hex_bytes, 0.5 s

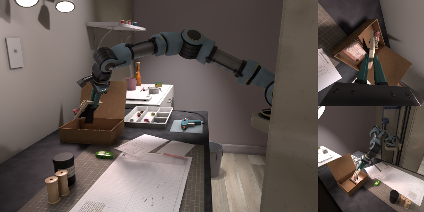R -279 254 1020, -36 79 50, -53 -62 58, 13. Camera 1192, 0 25 97, 100 0 0

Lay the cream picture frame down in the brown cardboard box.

760A33A225F58D8403E2E
